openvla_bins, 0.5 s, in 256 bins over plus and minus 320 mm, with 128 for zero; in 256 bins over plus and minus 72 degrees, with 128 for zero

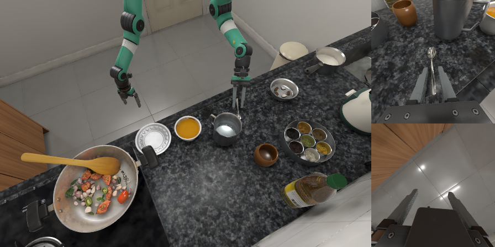R -317 -117 1112, 3 51 86, -96 -21 16, 80. L 252 -89 901, -3 96 28, -100 -5 8, 26. Base. Camera 1595, -5 -48 -87

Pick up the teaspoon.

128 128 128 128 128 128 255 128 128 129 128 128 128 0 128 128 128
